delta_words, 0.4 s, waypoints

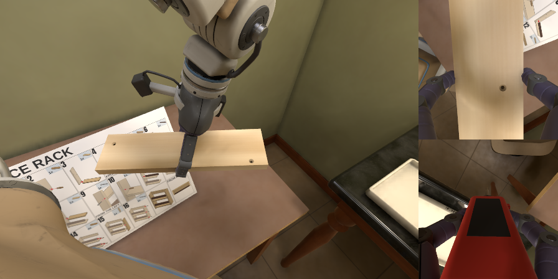R 384 324 52, 0 100 0, -86 0 52, 34, tips 0 -27 145, 0 24 146. L -50 286 236, -28 96 7, -1 -8 100, 72, tips 0 45 146, 0 -43 146. Base. Camera 618, 0 74 67, 100 0 0

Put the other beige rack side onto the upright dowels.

R up 1 close 15t500539481i500448464 L right 3 down 6 near 20 tipnear 5 cw 14 tipleft 3 close 15t500455486i500562472 B500500500
